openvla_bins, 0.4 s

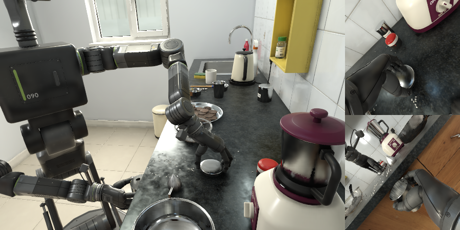R -110 252 794, 84 -20 50, 54 32 -78, 68, tips 15 6 124, 21 88 125, 4 89 125, -12 90 122, -28 89 109. L 133 174 742, 5 90 43, -98 -3 18, 72, tips 15 -2 124, 22 -89 125, 4 -89 125, -13 -82 121, -28 -84 109. Camera 1410, -6 -90 -42

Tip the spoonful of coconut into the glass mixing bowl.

128 128 128 128 128 128 141 128 128 128 128 128 128 128 128 128 128 128 128 128 128 128 100 128 136 129 133 131 151 128 128 128 128 128 128 128 128 128 128 128 128 128 128 128
